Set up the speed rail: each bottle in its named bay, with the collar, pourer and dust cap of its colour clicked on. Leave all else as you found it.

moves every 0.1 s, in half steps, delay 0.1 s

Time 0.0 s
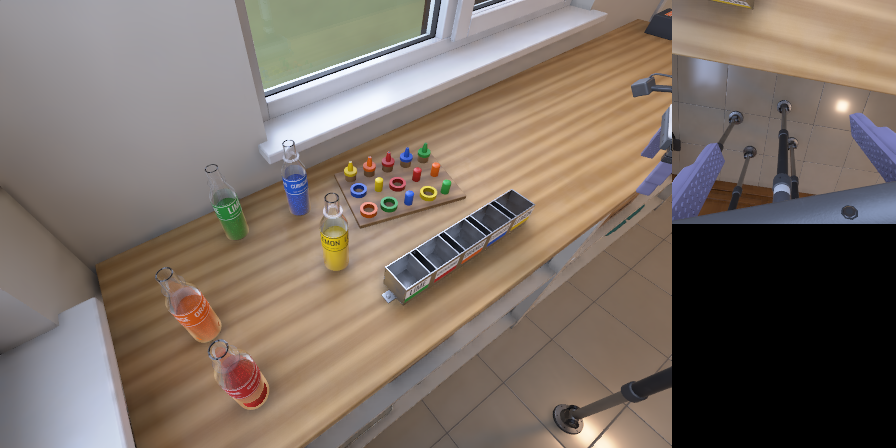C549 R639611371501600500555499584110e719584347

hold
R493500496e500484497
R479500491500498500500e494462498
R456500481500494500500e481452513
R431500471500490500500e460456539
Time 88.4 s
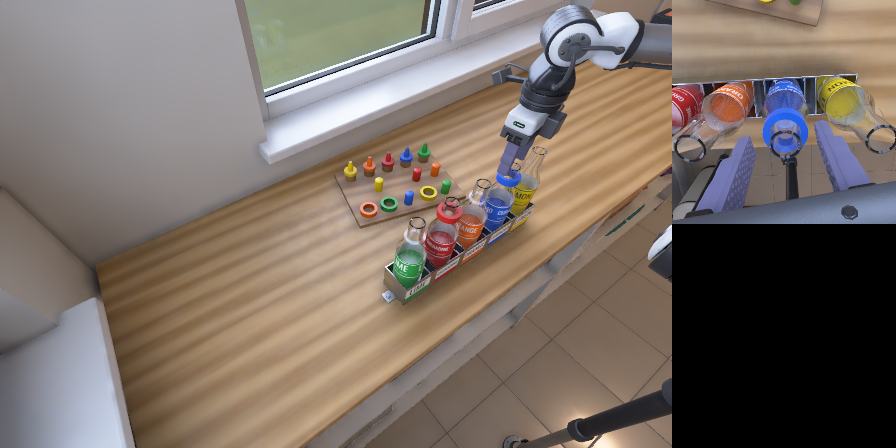C549 R576610380500600501572499569053e660557352

R451562558500490500500
R449568562500488500500
R449568562500488500500
R448568563500490500500
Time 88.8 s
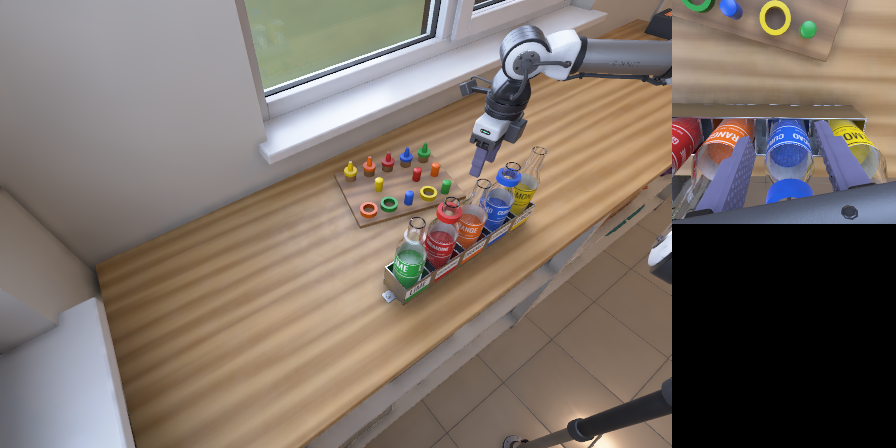C549 R566622392500600500567500574053e650563364

R448568563502490501500
R450564560503490500500
R454560555503490500500
R464546543
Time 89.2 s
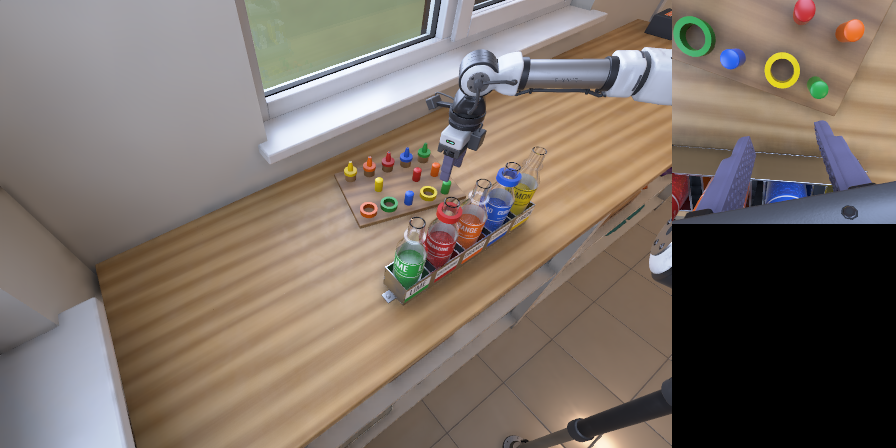C549 R556635405501600500561500579053e638570374

R477530528500496500500
R490512512
R496504505
hold
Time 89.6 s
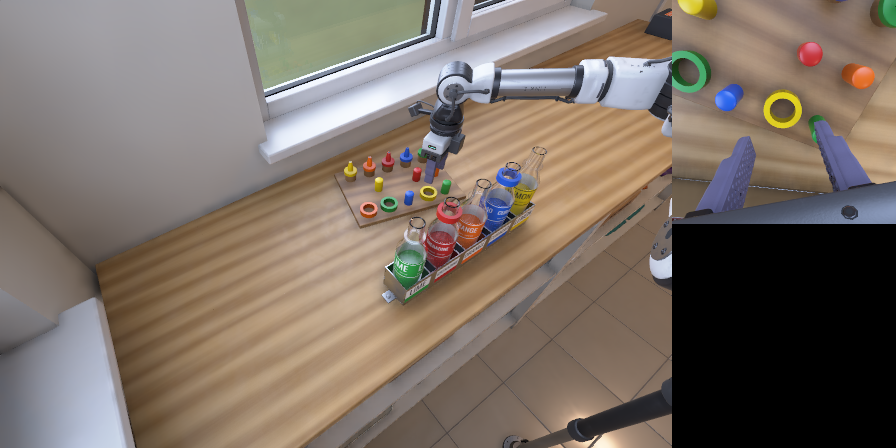C549 R552641410500600500559500581053e634572376

hold
hold
R497516500
R494536501
R497560500e494538501
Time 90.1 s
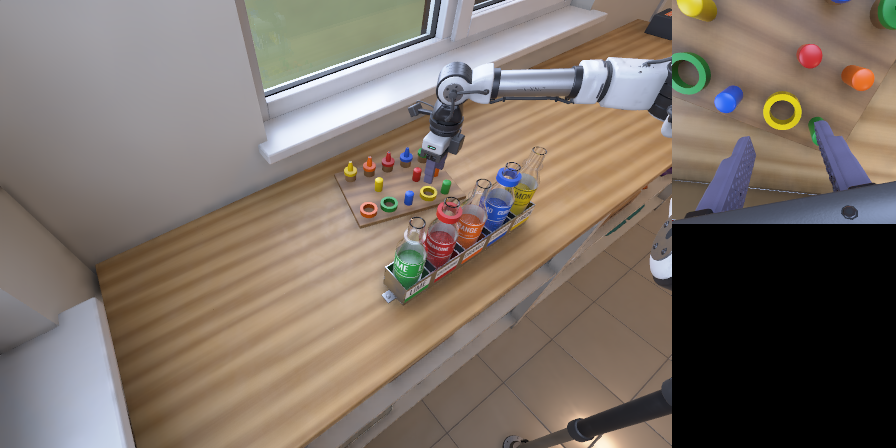C549 R551643410500600500559500580053e633574376

R498570499
R500566500
R500548500502498501460
R500528500502498501460
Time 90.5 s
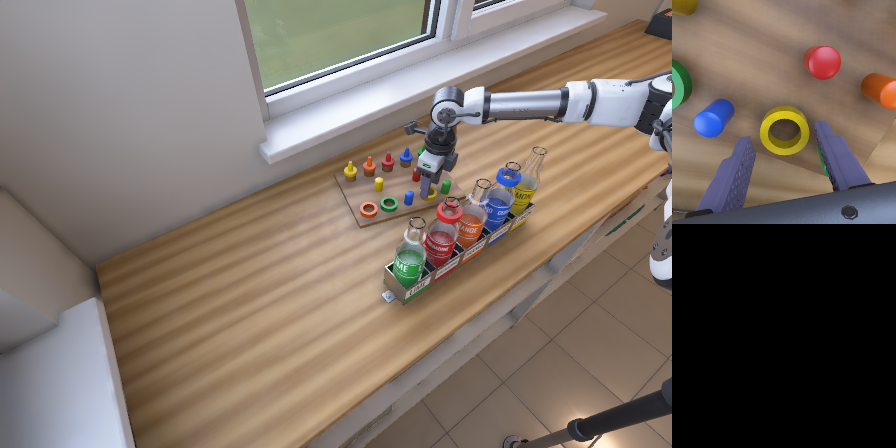C549 R551656410500600500559500581053e632581376

R501512498500500500460
R500502500
hold
R500498500500500500460
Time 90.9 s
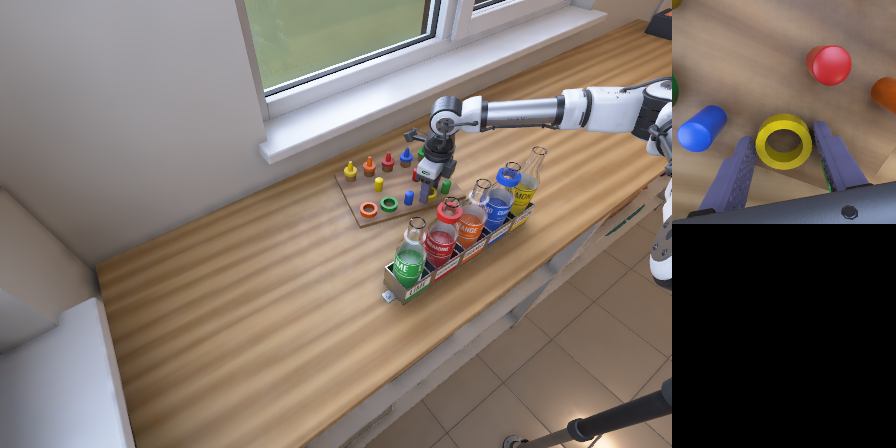C549 R551659410500600500559500581043e632582376

R500500500500500500490
R500500500500500500490
R500500500500500500490
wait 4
R500486500
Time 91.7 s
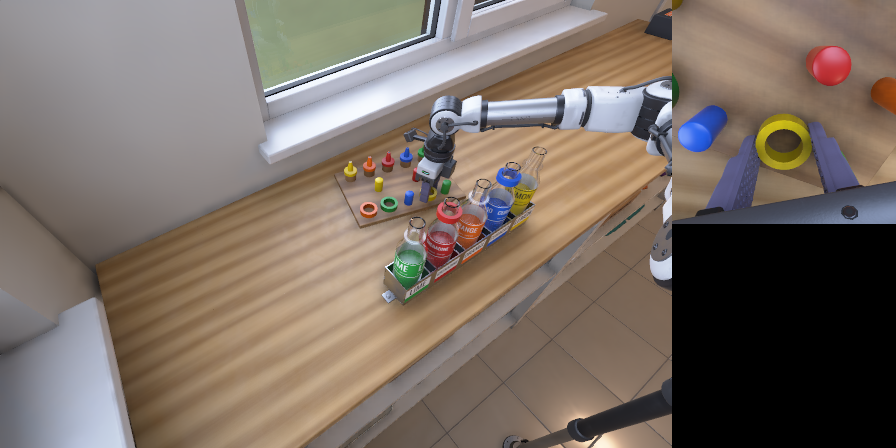C549 R551659410500600500559500581042e632582376

R500466500
R503436500
R507414498
R523404491500502500500e529452487
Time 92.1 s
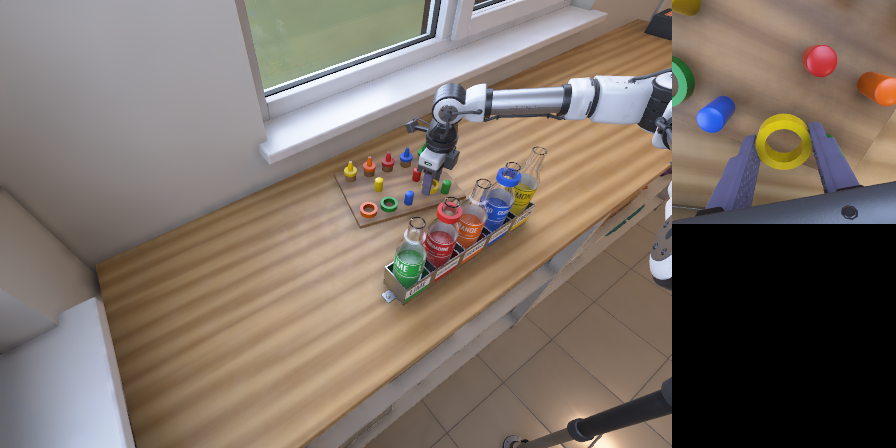C549 R552647410500600500559500581042e634575376

R544406482500504500500e545456475
R559412476500506500500
R566414474500506500500
R568422471498506499500
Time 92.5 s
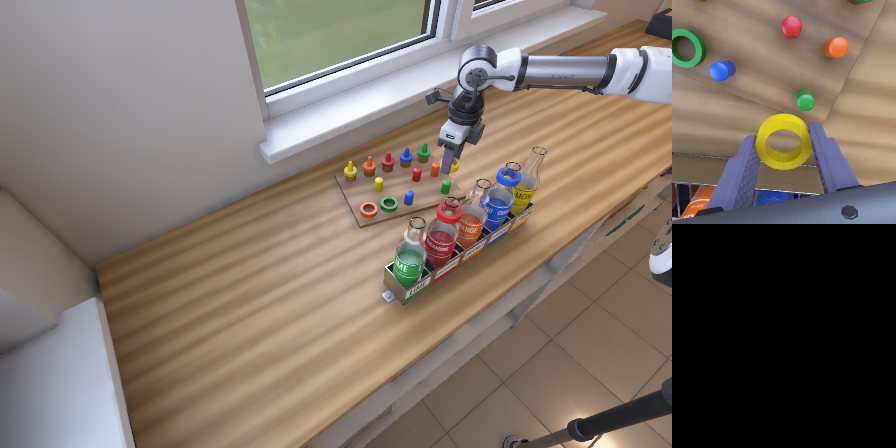C549 R562628405500600501562499579042e645566369

R570424472498506499500
R574428470497506500500
R578430469499506502500
R578434469500506500500
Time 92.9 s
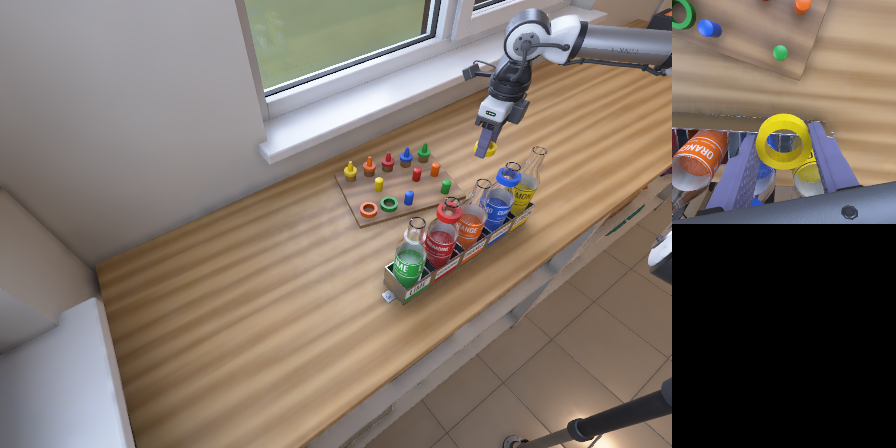C549 R578613399500600501565500576042e657558356

R574442470
R558458478498504499500
R538476485
R519490493
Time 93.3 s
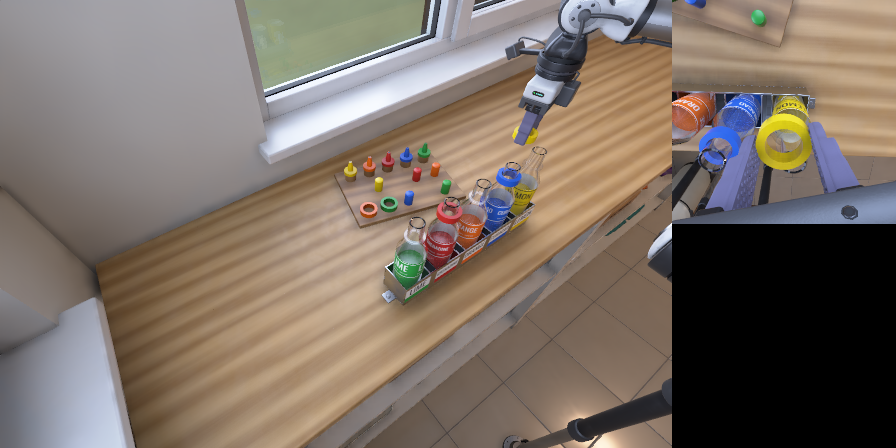C549 R590604394500600500567500574042e665554345

hold
hold
hold
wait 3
R506502492
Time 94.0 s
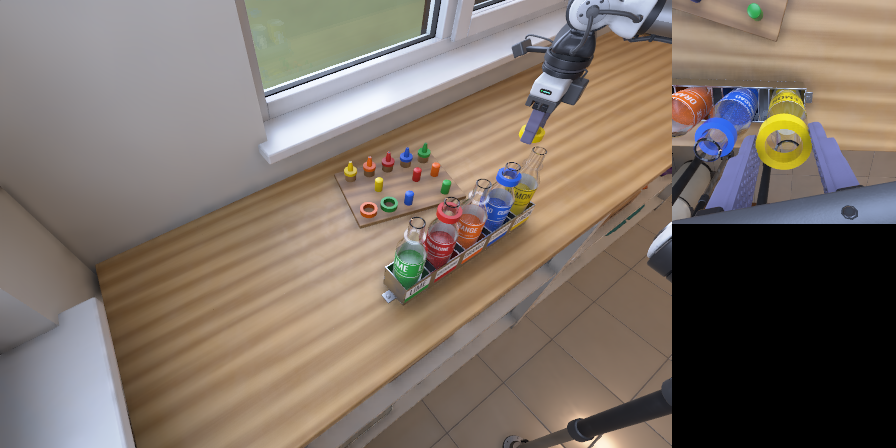C549 R591603393500600500567500574042e665554344

R517504483
R523508475
R523512475
R516516484
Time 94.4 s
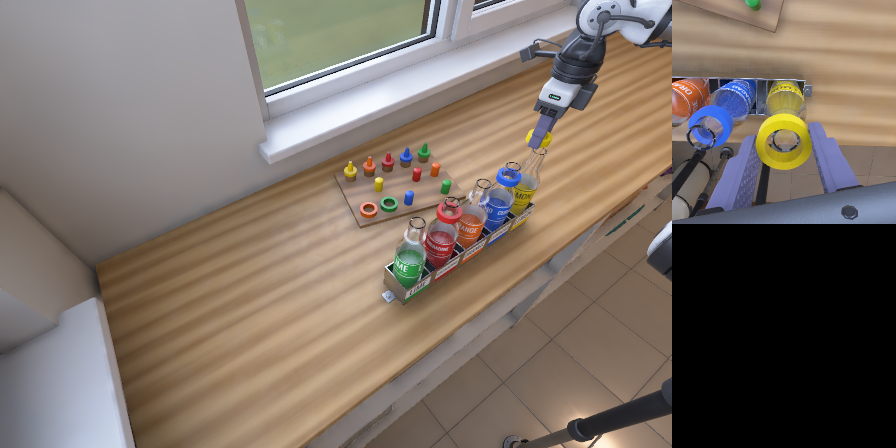C549 R594605389500600500567500574042e669556339

R506520492
R501520498
R500518500
R500510500
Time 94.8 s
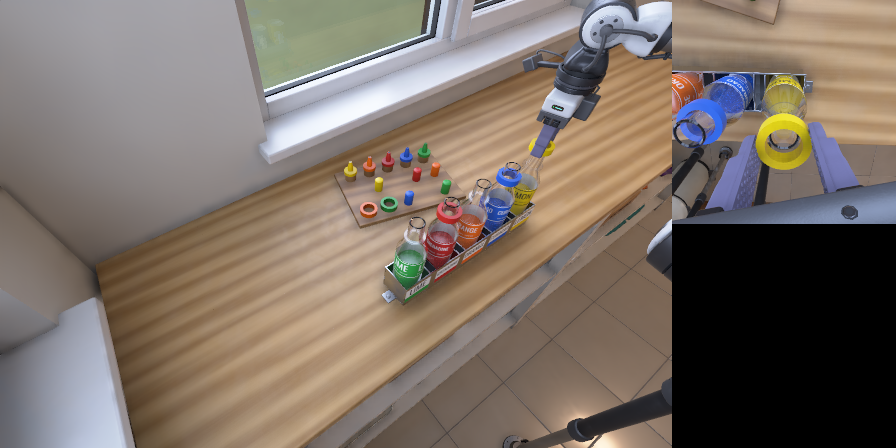C549 R595609388500600500567500574042e670558338

hold
hold
R500510500
R500520500
R500530500
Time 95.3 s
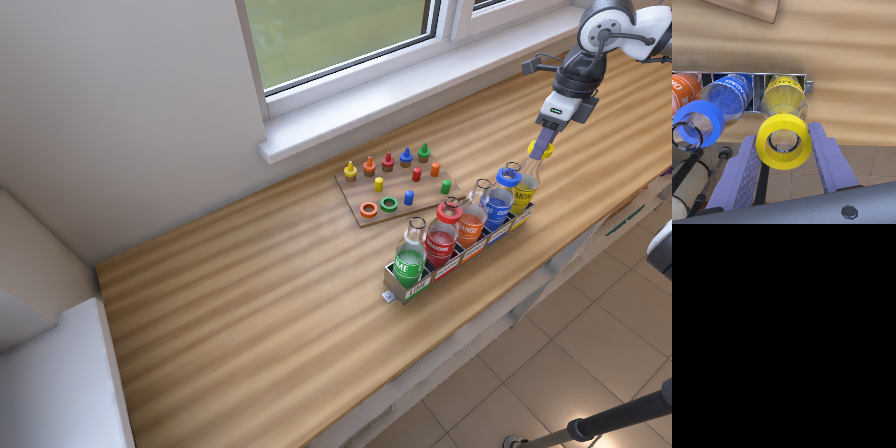C549 R595611388500600500567500574042e670559338

R500534500
R500528500
R500520500500500500511
R500510500
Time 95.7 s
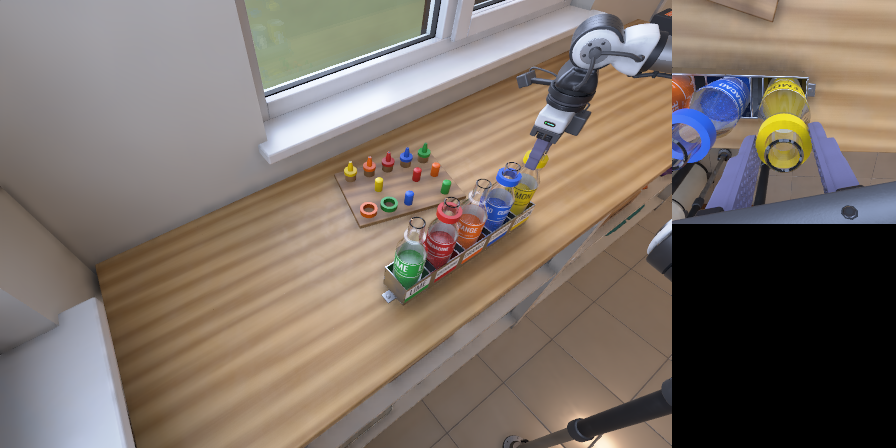C549 R595616388500600500567500574042e670562338

hold
hold
hold
hold
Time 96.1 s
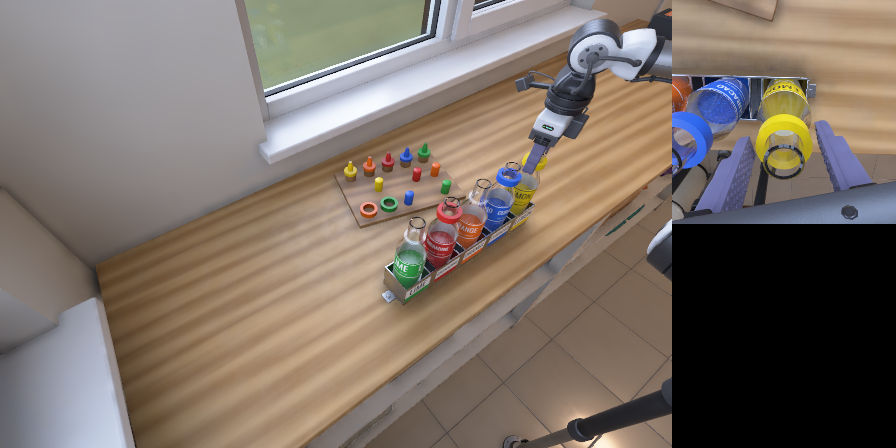C549 R595617388500600500567500574053e670562338

R500486500
R499470502
R493452502
R482444503
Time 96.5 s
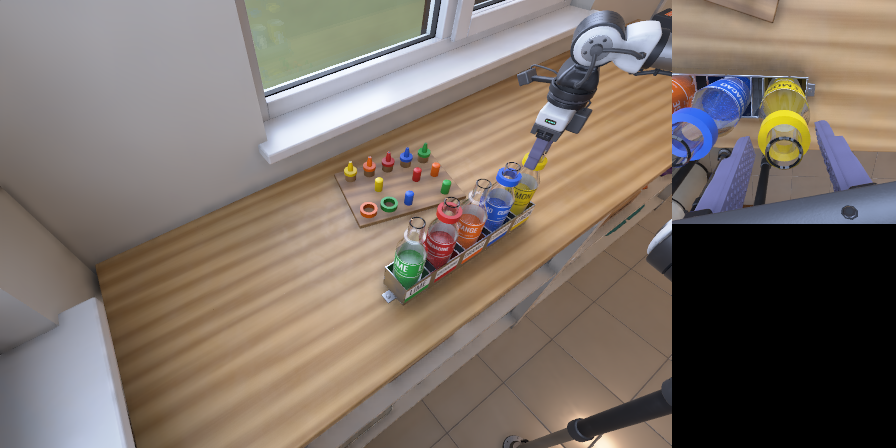C549 R595612388500600500567500574053e669559339

R454458508500498500500
R424484513500494500500
R406508516500494500500
R401524516500496500500
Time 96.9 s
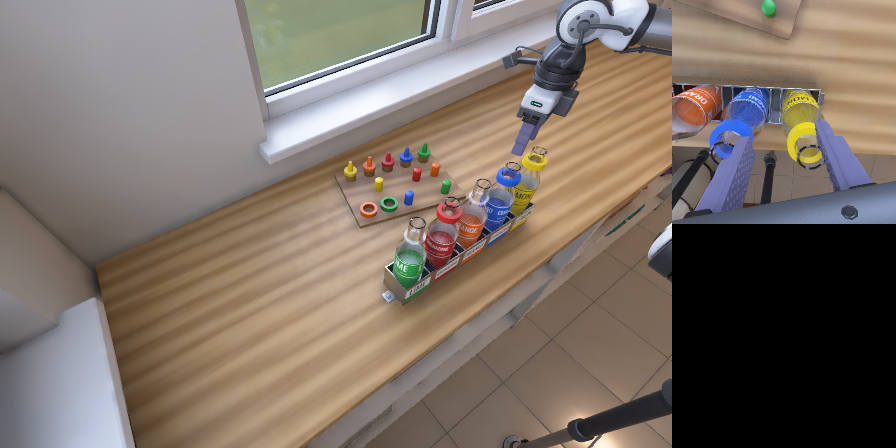C549 R581607391500600500565500576053e661555350

R401538516500494500500
R403546516500492500500
R406552516500492500500
R410556514502494501500
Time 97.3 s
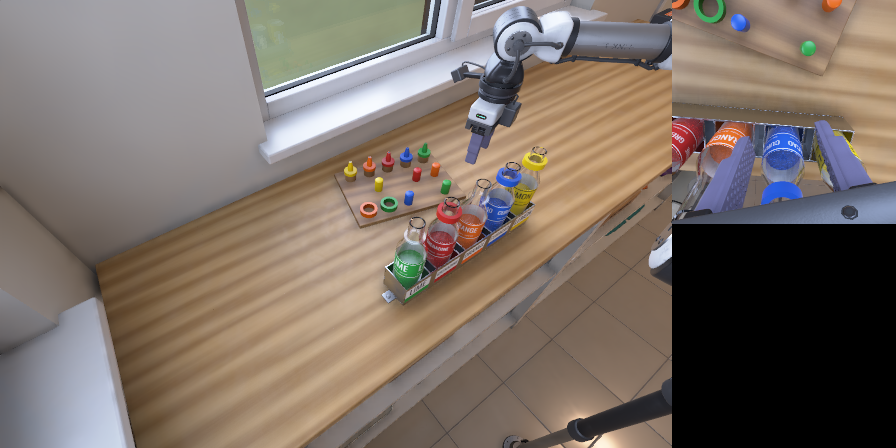C549 R561616394501600500561500579053e646558367

R413560514502494501500
R415562515502494501500
R413562516500494500500
R413560514500494500500
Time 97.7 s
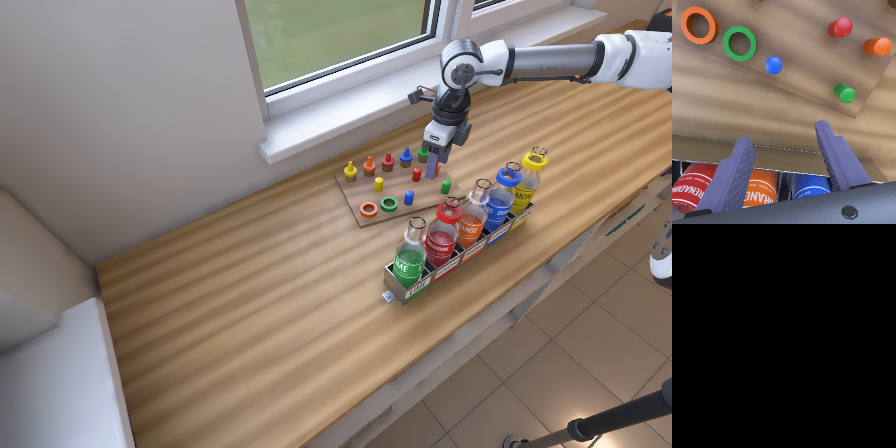C549 R543629398501600500558500581053e630564378

R416558513502494501500
R424556513502494501500
R443542510
R461526506500496500500
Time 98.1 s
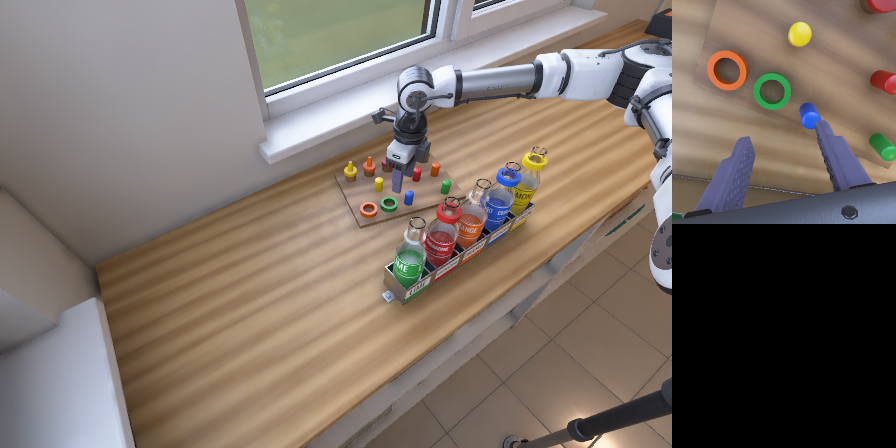C549 R528640400501600500555500584053e615570384

R482512503
R496504502
hold
hold
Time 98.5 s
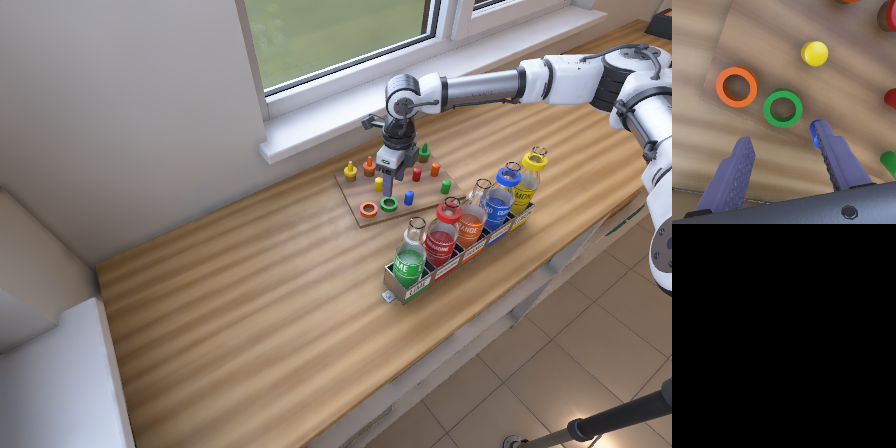C549 R525641401501600500554500584053e612571384

hold
R495516503
R492534506
R493558505
R497570503
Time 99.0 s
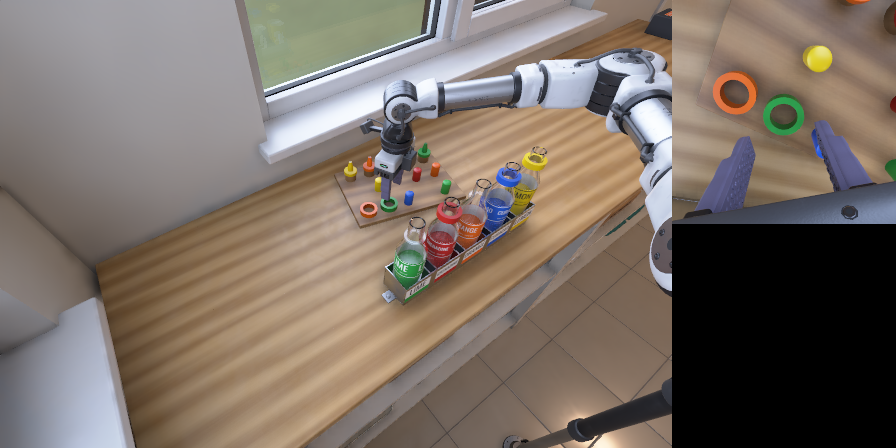C549 R524648402501600500554500584053e611574385

R500564500
R500548500502500501460
R500528500502500501460
R500512500500500500460
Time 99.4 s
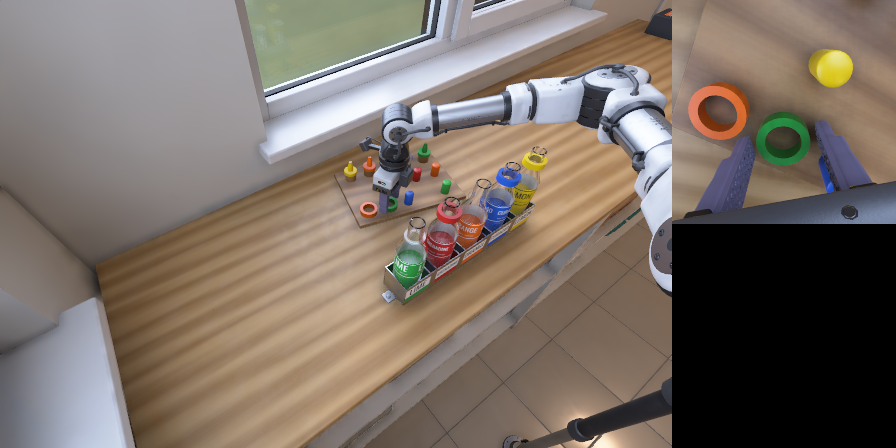C549 R524658402500600500554500584048e610580384

R500502500500500500460
R500500500500500500490
R500500500500500500490
R500500500500500500490
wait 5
R500486500
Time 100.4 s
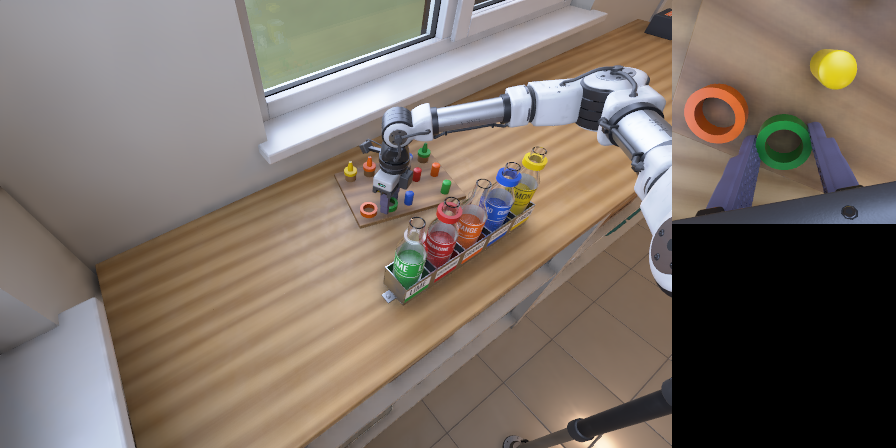C549 R524659402500600500554500584042e610580384

R500468500e506492499
R500438500
R499418494
R498410475500502500500
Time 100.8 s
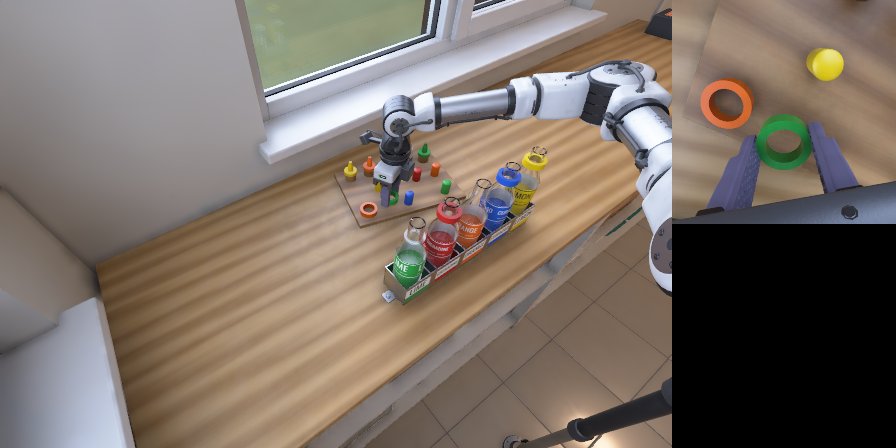C549 R524647402500600501554499584042e611575384

R497414451500504500500
R497420435500506500500
R497426425497506500500
R497430422497506500500
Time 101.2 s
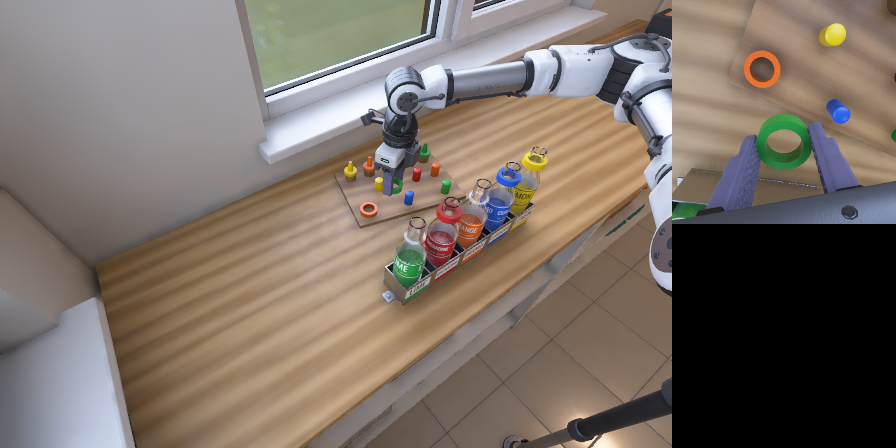C549 R524630389500600501557499582042e613566384

R497432419498506499500
R495434418498506499500
R495436415499506502500
R496440414499506502500
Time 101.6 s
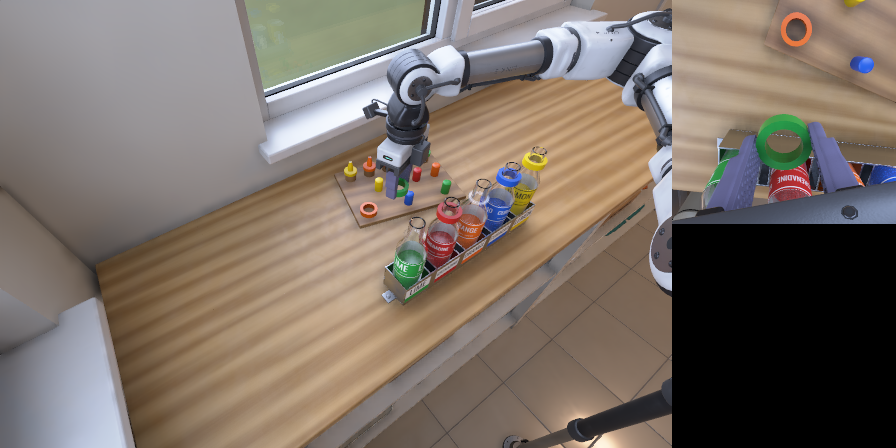C549 R523617372500600501560500580042e612558383

R496444411498506499500
R495450412498506499500
R495454418498506499500
R498466436
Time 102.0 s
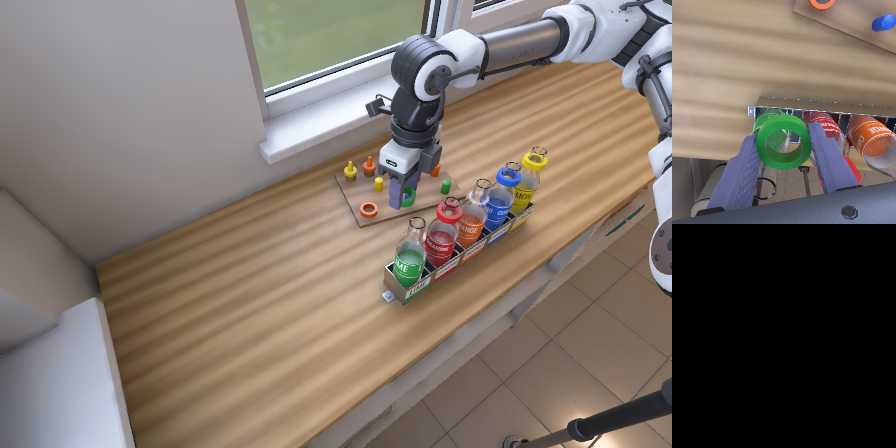C549 R522606354500600501564499577042e607550383

R499478457499502502500
R498492480499502502500
R499498494
hold
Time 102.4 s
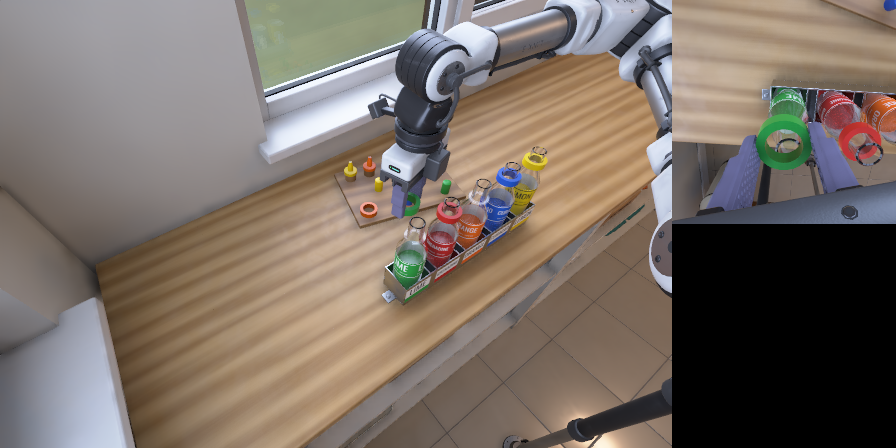C549 R522603349500600500565500576042e605548383

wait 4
R508502494
R516506484
R522510479
R522512479
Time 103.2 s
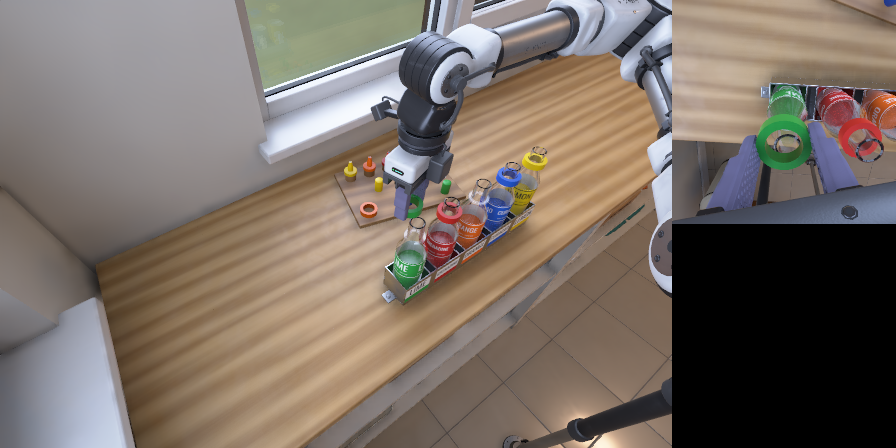C549 R524604347500600500565500576042e607548383

R516516484
R506520492
R501520498
R500516500
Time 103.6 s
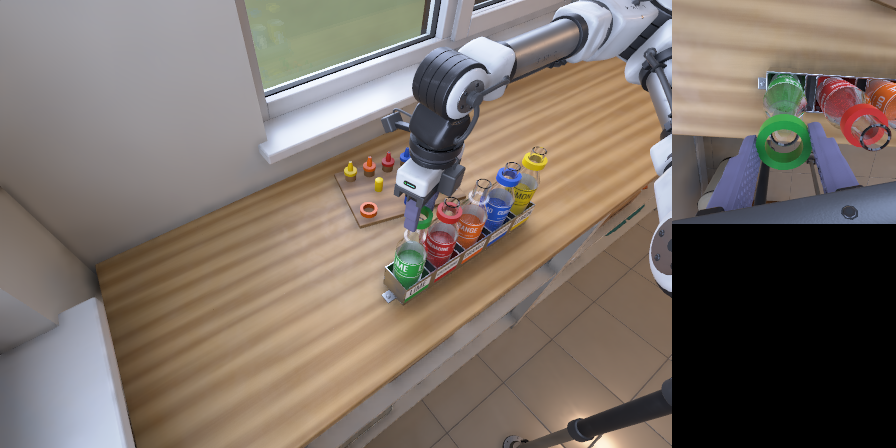C549 R527608344500600500565500576042e608550383

R500510500
hold
hold
hold
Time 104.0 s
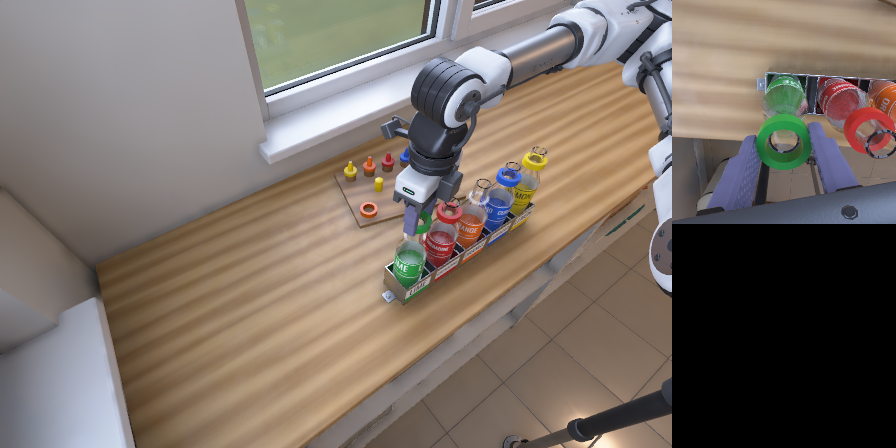C549 R527609344500600500565500576042e608550383

R500508500
R500518500
R500530500
R500534500
R500530500
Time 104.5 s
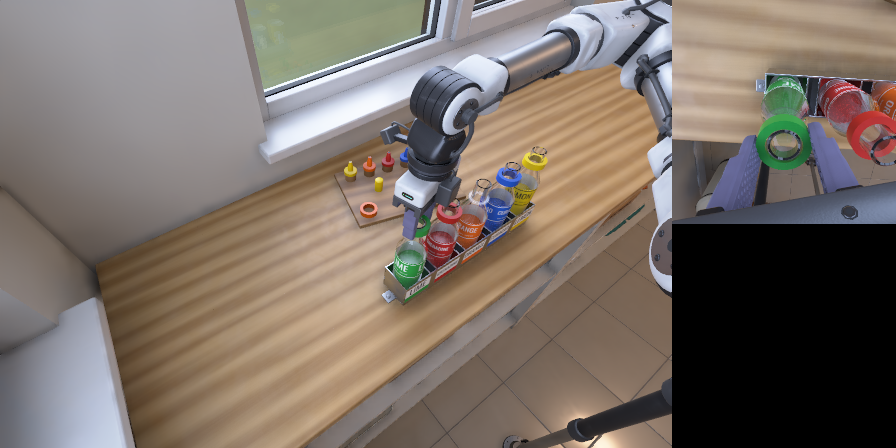C549 R527614344500600500565500576042e607553384

R500520500500500500511
R500510500
hold
hold
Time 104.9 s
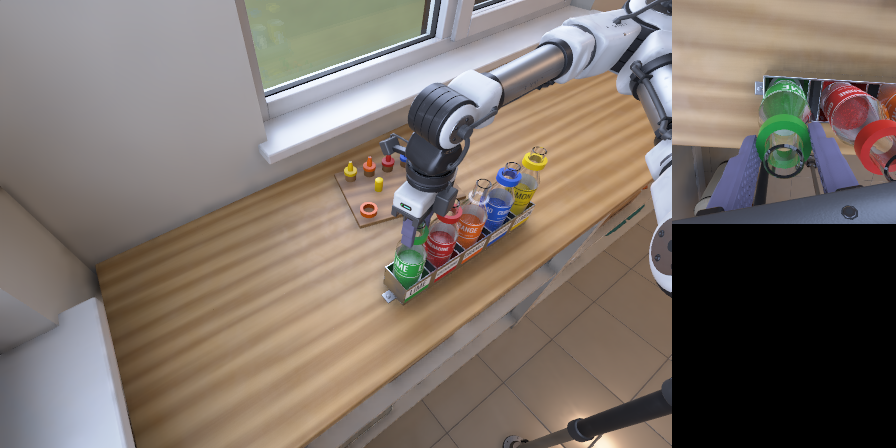C549 R526617344500600500565500576042e607554384

hold
hold
hold
hold
R500482500
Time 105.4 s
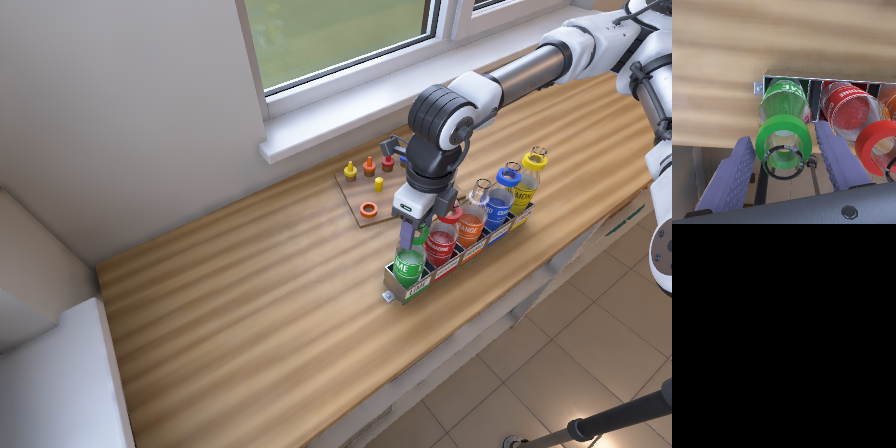C549 R527618344500600500565500576053e607554384

R500464503
R497452510
R494456523
R485480553
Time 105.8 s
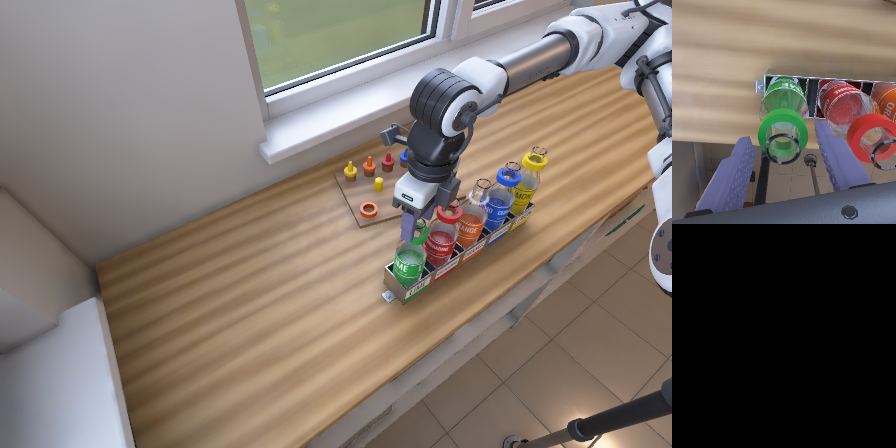C549 R526610346500600500565500576053e608551383

R475510580
R471534598
R470544602
R471552601
